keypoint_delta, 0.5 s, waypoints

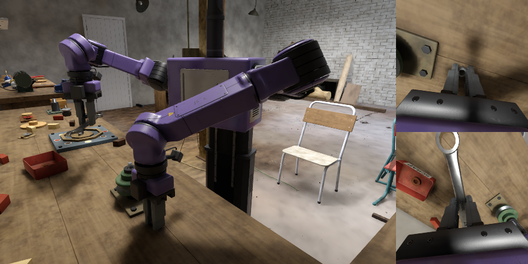R -347 198 735, 0 100 0, 100 0 4, 19. L -102 367 476, 0 100 0, 72 0 -70, 18. Base. Camera 379, 0 30 95, 100 1 0

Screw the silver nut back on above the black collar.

R500499500518501501483501499 L484424522492500524507500477
